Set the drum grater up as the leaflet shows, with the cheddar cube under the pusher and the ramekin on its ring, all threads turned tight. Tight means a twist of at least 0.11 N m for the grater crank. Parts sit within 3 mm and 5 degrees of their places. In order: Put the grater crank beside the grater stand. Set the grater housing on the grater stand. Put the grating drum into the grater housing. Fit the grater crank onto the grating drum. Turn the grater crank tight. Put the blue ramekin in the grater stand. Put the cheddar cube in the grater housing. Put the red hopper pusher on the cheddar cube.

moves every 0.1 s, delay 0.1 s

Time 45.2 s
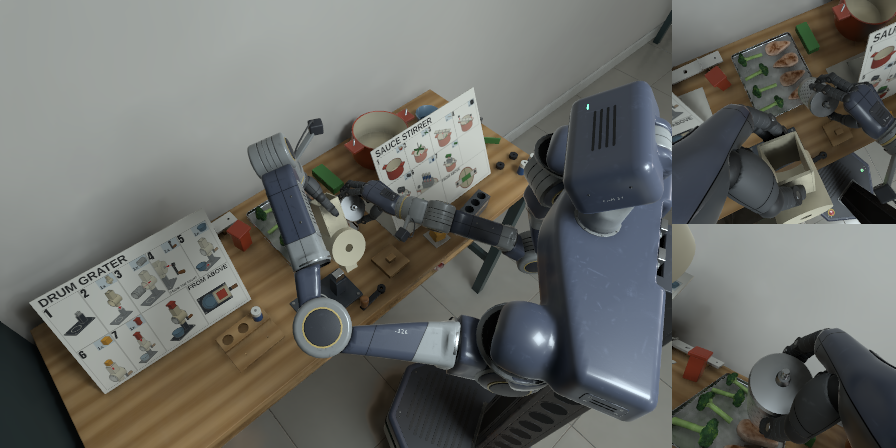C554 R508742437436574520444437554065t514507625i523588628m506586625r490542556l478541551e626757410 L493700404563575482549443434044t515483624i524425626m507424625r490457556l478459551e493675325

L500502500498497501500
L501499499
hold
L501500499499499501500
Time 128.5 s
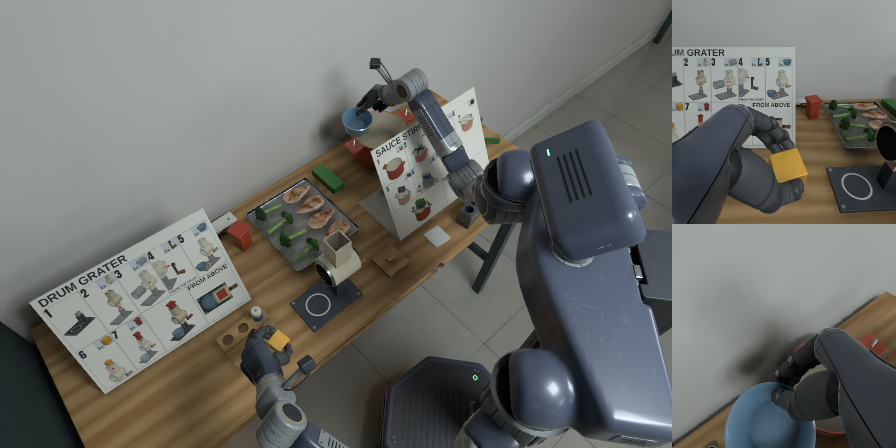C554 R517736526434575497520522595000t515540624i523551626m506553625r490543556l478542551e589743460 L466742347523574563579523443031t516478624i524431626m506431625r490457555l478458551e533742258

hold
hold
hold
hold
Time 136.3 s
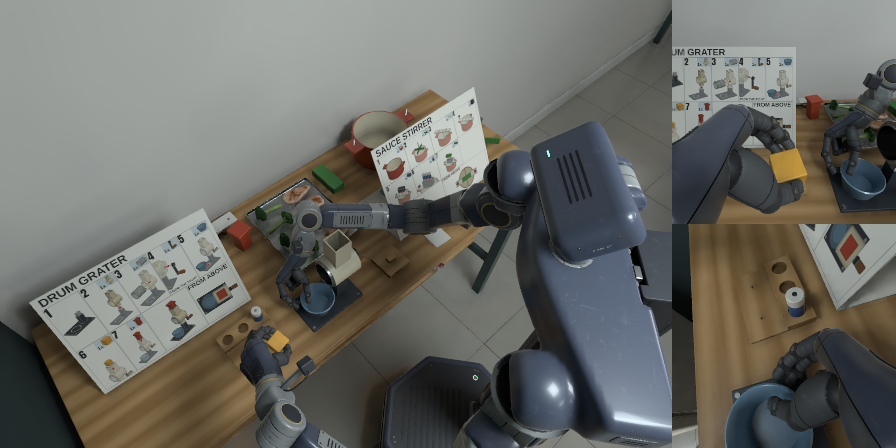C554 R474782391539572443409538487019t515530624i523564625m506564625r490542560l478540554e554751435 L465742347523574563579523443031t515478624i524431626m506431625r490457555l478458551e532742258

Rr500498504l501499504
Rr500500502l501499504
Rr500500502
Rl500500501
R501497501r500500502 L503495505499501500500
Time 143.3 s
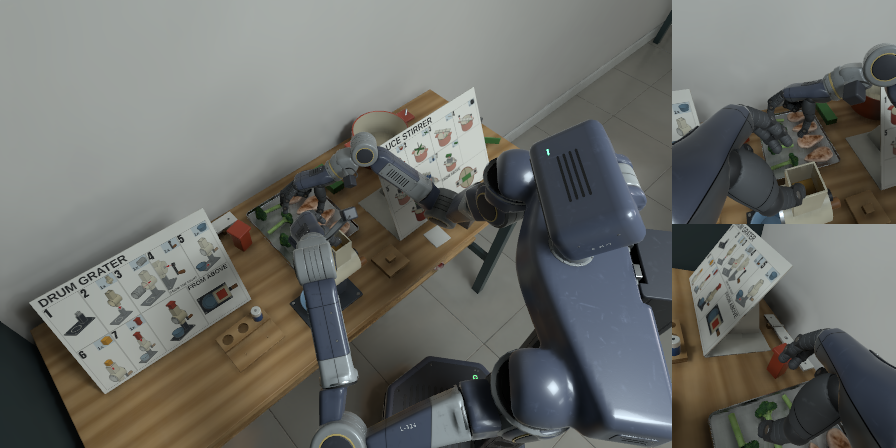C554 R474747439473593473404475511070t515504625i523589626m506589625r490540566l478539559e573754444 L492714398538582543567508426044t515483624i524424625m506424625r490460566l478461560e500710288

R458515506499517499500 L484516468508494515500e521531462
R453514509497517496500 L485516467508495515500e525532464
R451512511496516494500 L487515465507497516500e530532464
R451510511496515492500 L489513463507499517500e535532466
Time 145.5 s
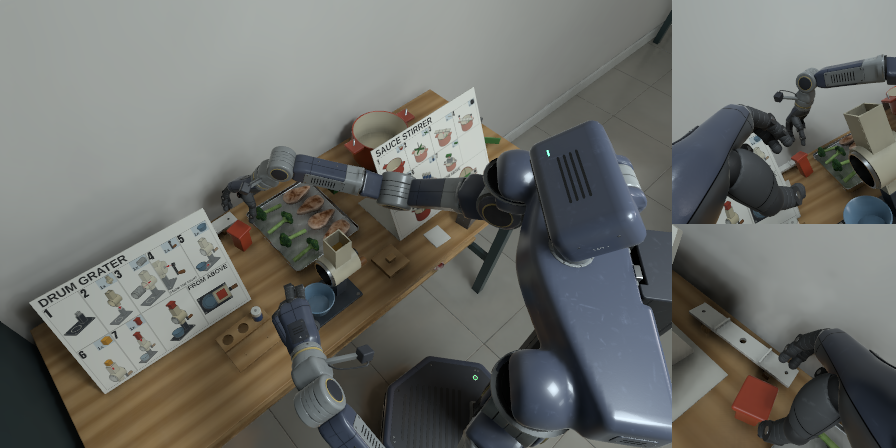C554 R431759448482595475417499556070t515504625i523589626m506589625r490540566l478539559e538732442 L480725360495574567539563433044t515483624i524424625m506424625r490460566l478461560e535740255

R498522494t500504500i500498500m500496500
R498526493500500499500t500505500i500497500m500495500
R498523494m500495500
R498520495t500504500i500497500m500496500
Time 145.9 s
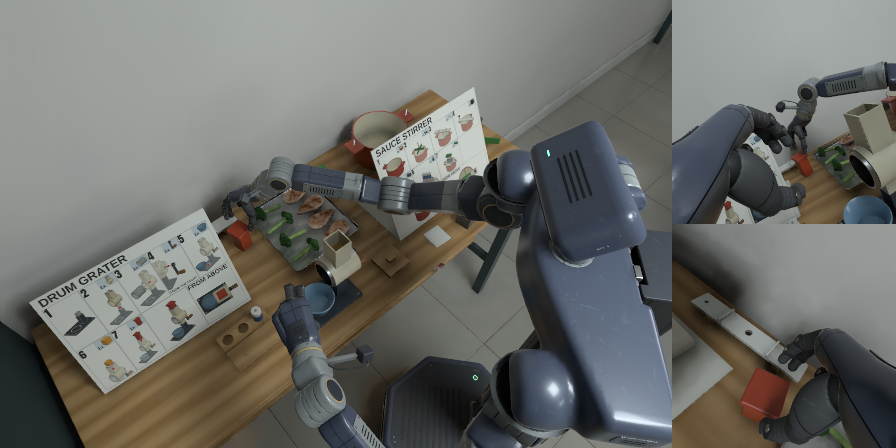C554 R429768446483595474417500556063t515508625i523587626m506585625r490540566l478539559e538734440 L480725360495574567539563433044t515483624i524424625m506424625r490460566l478461560e535740255

R499518496t500503500i500497500m500498500
R499517495i500497500
R499515495t500503500i500499500m500498500r500501499
R499508497t500501500i500498500m500499500r500501500
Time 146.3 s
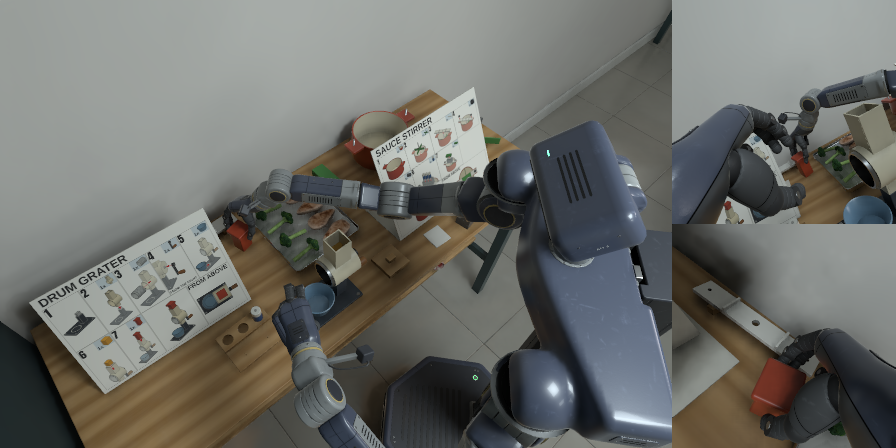C554 R428776444483595474417500556057t515511625i523584626m506583625r490540566l478539559e538736437 L480725360495574567539563433044t515483624i524424625m506424625r490460566l478461560e535740255

Rt500504500m500498500
R501499500t500499500m500501500
Rt500503500i500497500m500496500
Rt500504500i500496500m500495500
Ri500495500m500495500
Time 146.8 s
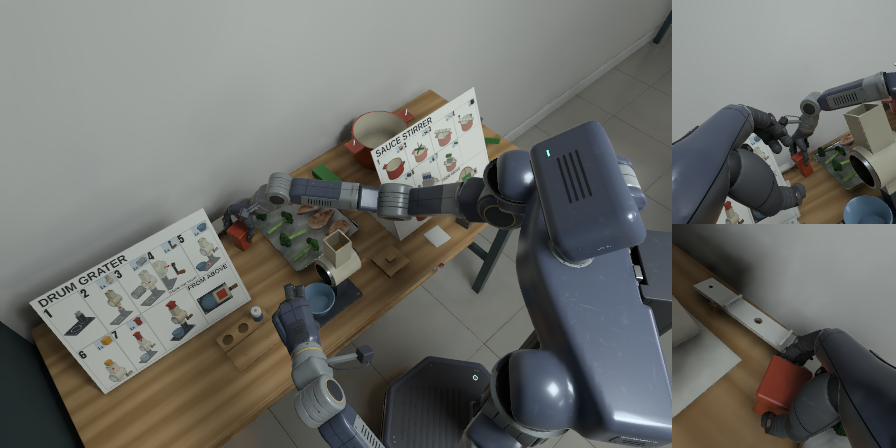C554 R428778443483595475417500556053t515513625i523581626m506581625r490541566l478539559e537736436 L480725360495574567539563433044t515483624i524424625m506424625r490460566l478461560e535740255

Rt500504500i500495500m500495500
Rt500504500i500494500m500495500
Rt500504500i500494500m500495500
Rt500504500i500494500m500495500
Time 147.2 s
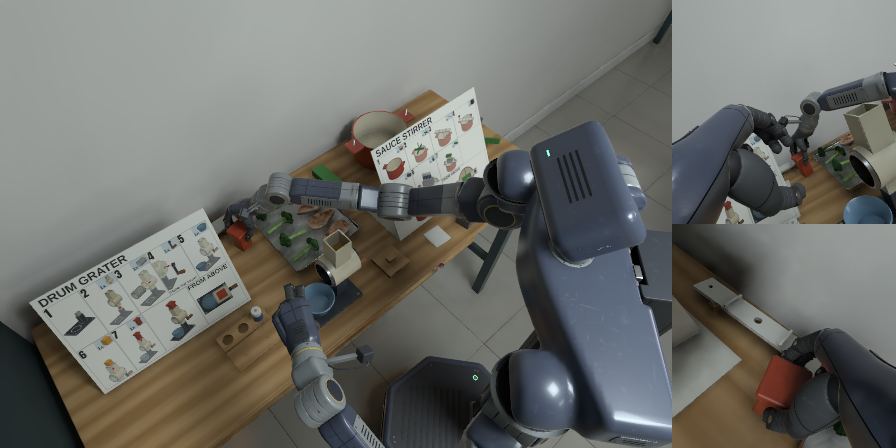C554 R428778443483595475417500556041t515518625i523575626m506574625r490541566l478539559e537736436 L480725360495574567539563433044t515483624i524424625m506424625r490460566l478461560e535740255

Rt500499500m500500499
Rt500507499i500496499m500497499r500500499
Rt501514497i500494498m500494498r500500497l501500498
Rt502520496i499492498m500492498
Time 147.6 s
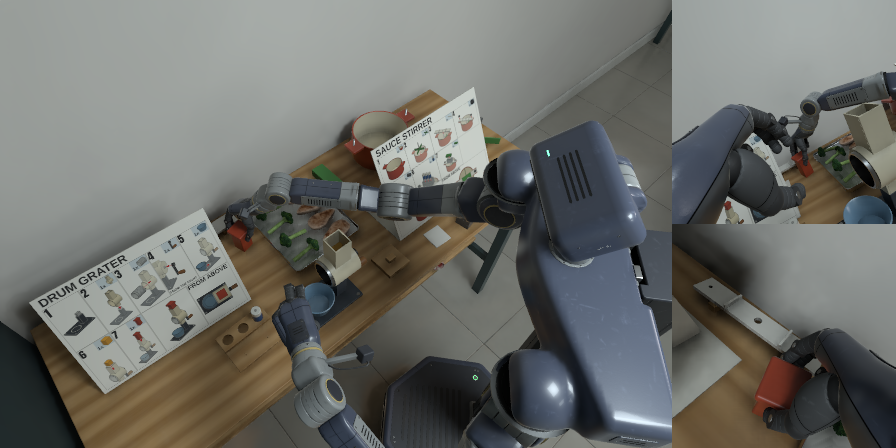C554 R428778443483595475417500556038t515518625i524571626m506572625r490541566l478539559e537736436 L480725360495574567539563433044t515483624i524424625m506424625r490460566l478461560e535740255

Rt502517496r500500497l501500497
Rt502517497i499490498m500491498r500500497
Rl501500497
Rr500500497
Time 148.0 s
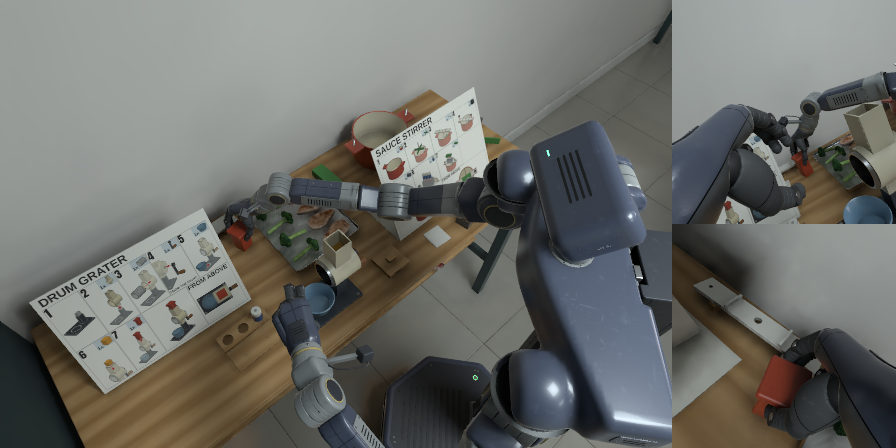C554 R428778443483595475417500556035t515521624i524572626m507571625r490540562l479539556e537736436 L480725360495574567539563433044t515483624i524424625m506424625r490460566l478461560e535740255

R502497500 L502499499
R503486499m499491497r500501497l500500498e499494506 L505496499498498502500
R504473498499498499500e498491508 L508493498496496503500e498489491
R509462494498493497500e496489508 Le498492493
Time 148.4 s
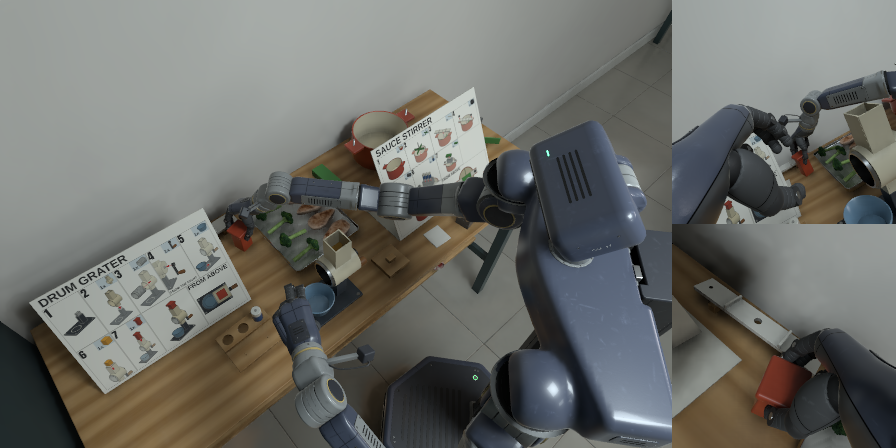C554 R428776443483595475417500556035t515521624i524571626m507571625r490540559l479539554e538735438 L481724359494575566539562432044t515483624i524424625m506424625r490460566l478461560e535740254

R514458489497489495500r500501498l500501499e496487508 L502499500501500500500
R517457485496486494500e494483509 L497503501503502498500
R520459483495484493500 L495505501503503497500
R521459483495483492500r499501499l500501499 L497504501
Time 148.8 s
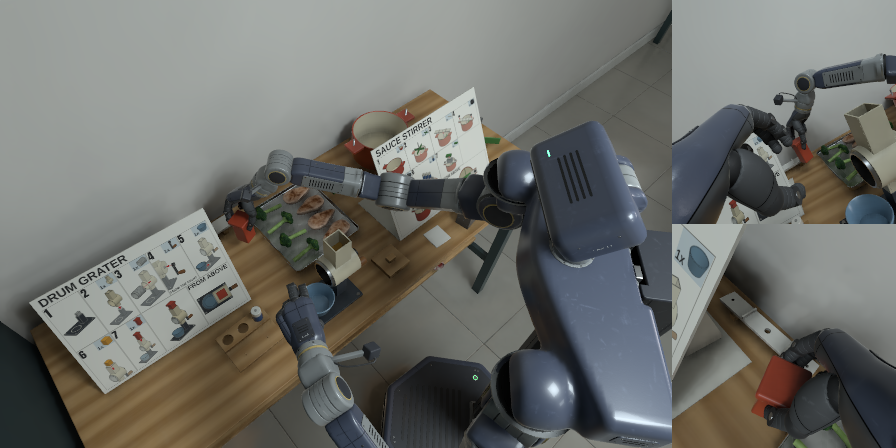C554 R433759439493595469410508544035t515521624i524571626m506571625r490542557l479540552e537730442 L481724359493575565540562433044t515483624i524424625m506424625r490460566l478461560e535739253

R522459484496483492500 L500501500501501500500
R524458485496482493500
R525459486496482494500
R525459487496483494500 L501499500
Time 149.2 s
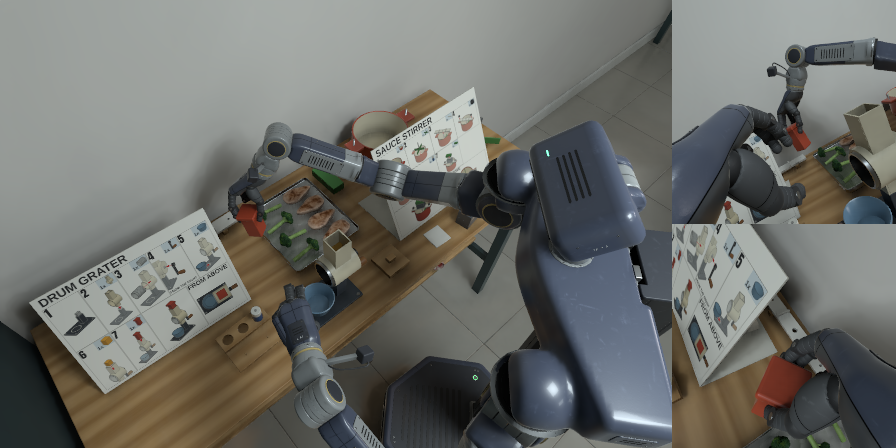C554 R443741432512593464404520519035t515521624i524571626m506571625r490542556l478541551e534722444 L480725359495574567539563433044t515483624i524424625m506424625r490460566l478461560e535740254

R526459489496483493500
R527458490496482494500
R528458491496482495500
R529459492496482496500
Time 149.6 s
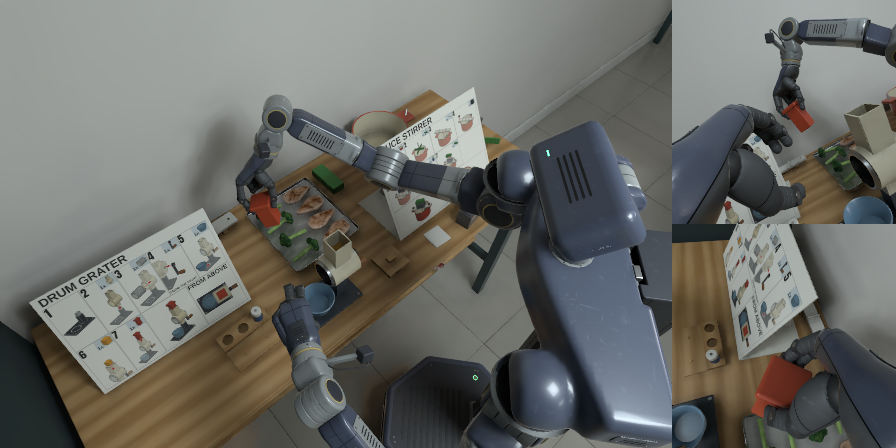C554 R455724427529589465404528493035t515521624i524571626m506571625r490542556l478541551e530713445 L480725360495574567539563433044t515483624i524424625m506424625r490460566l478461560e535740254

R531460493496481496500e496473503
R533461493496481498500e502473510
R534463493496482500500e512472520
R536468491497482502500e518475524
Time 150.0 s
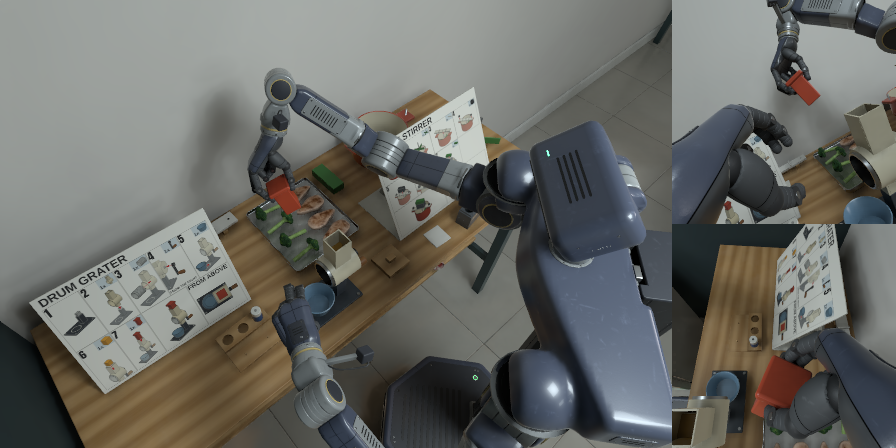C554 R468706424542586470411531466035t515521624i524571626m506571625r490542556l478541551e530702448 L480725359495574567539563433044t515483624i524424625m506424625r490460566l478461560e535740254

R538474489498483505500e519482523
R539484484499484509500e521495522
R539494479499486511500e527503524
R536505475500490513500e530507524
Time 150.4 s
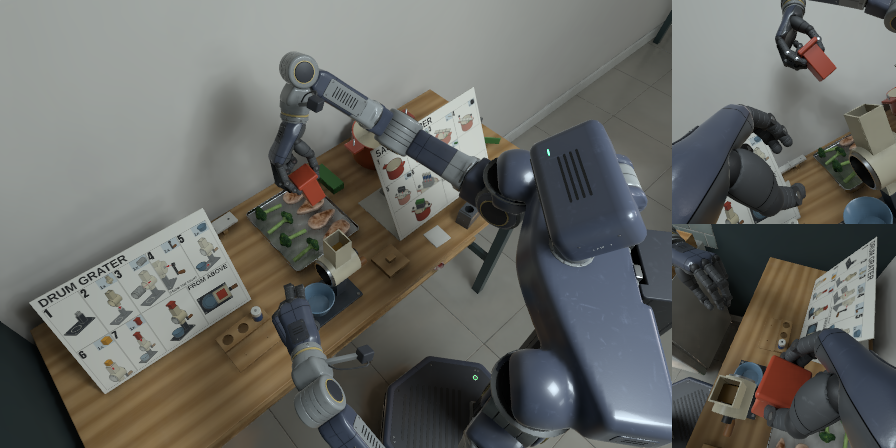C554 R484696419541589479421523444035t515521624i524571626m506571625r490542556l478541551e539695458 L480725360495574567539563433044t515483624i524424625m506424625r490460566l478461560e535740254

R532514473502493516500e534506524
R527522473503497516500e534509521
R521524475503500515500e525515513
R515520480502502512500e517518507
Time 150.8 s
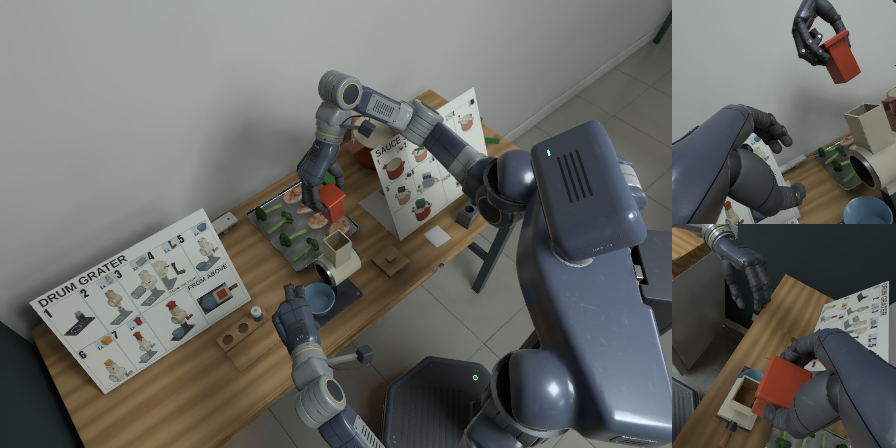C554 R496702409522597487424509435035t515521624i524571626m506571625r490542556l478541551e553698469 L480725360495574567539563433044t515483624i524424625m506424625r490460566l478461560e535740254

R509515486501502509500e512515504
R505508492500501505500
hold
R501500499
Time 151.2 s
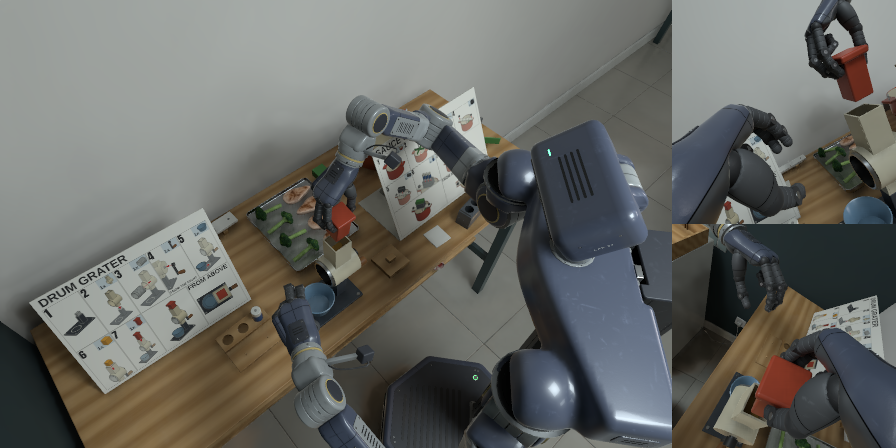C554 R500709403509599489422500437035t515521624i524571626m506571625r490542556l478541551e558704471 L480725360495574567539563433044t515483624i524424625m506424625r490460566l478461560e535740254

hold
hold
hold
R501506498501500502500
R501512496502500503500
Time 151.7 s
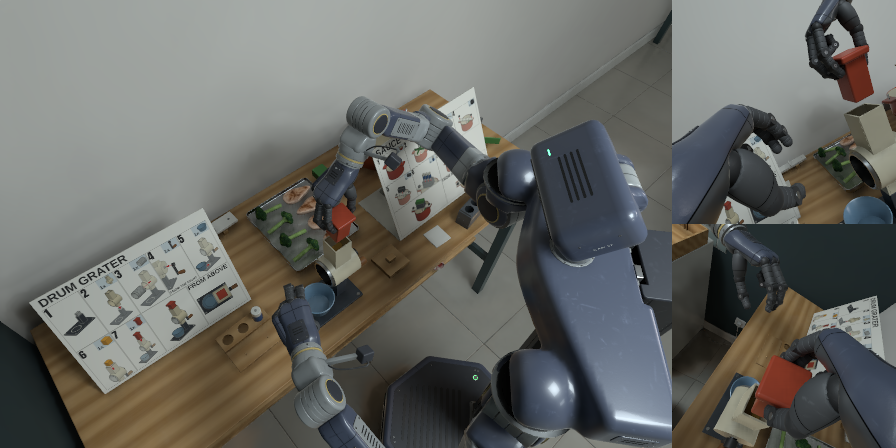C554 R500709403509599489422500437035t515521624i524571626m506571625r490542556l478541551e558704471 L480725360495574567539563433044t515483624i524424625m506424625r490460566l478461560e535740254

R501512497
R501509498
R502506499
R502504499499500499500
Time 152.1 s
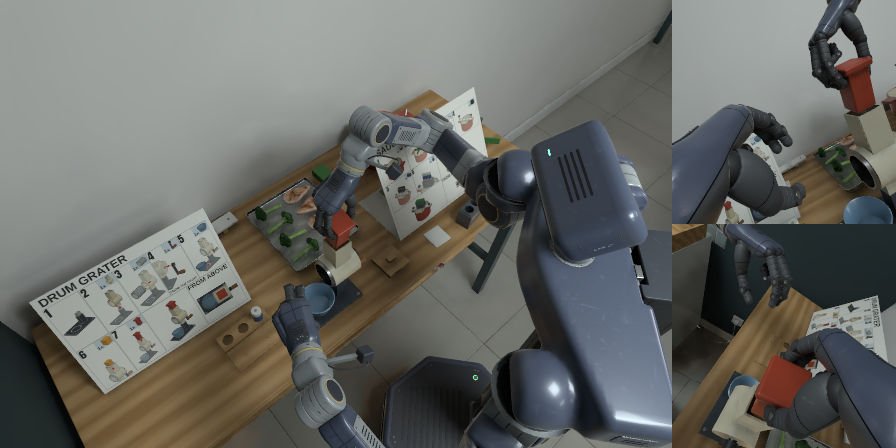C554 R500714401506599490422499437035t515521624i524571626m506571625r490542556l478541551e559708470 L480725360495574567539563433044t515483624i524424625m506424625r490460566l478461560e535740254

R501502499498500499500
R501502500497500498500
R500502501497500498500
R499502502496500497500
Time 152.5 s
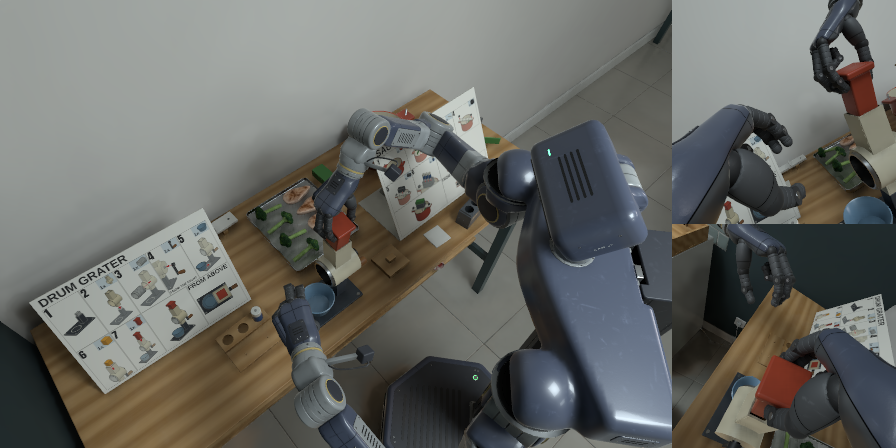C554 R500715401508599488422498437035t515521624i524571626m506571625r490542556l478541551e560710470 L480725360495574567539563433044t515483624i524424625m506424625r490460566l478461560e535740254

R499502502496500497500
R499502502496500497500
R499504503496500497500
R499507503496500496500
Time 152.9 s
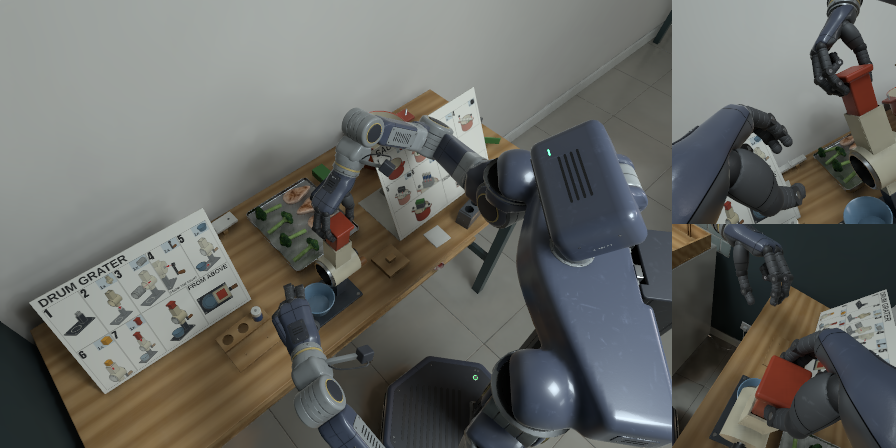C554 R499717402512598482422498437035t515521624i524571626m506571625r490542556l478541551e560712470 L480725360495574567539563433044t515483624i524424625m506424625r490460566l478461560e535740254

R499512503497500497500
R499515502
R500514500
R501510499e503504500
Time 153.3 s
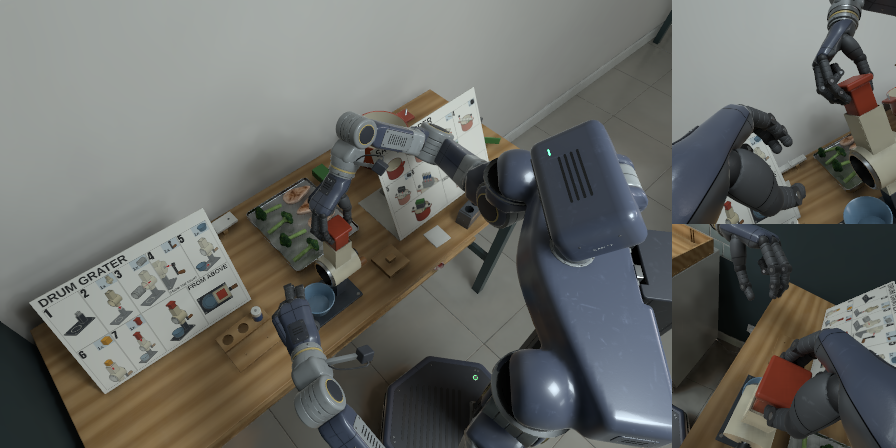C554 R498722403516596478422499437035t515521624i524571626m506571625r490542556l478541551e562717469 L480725360495574567539563433044t515483624i524424625m506424625r490460566l478461560e535740254

hold
R502501500500500500500
hold
hold
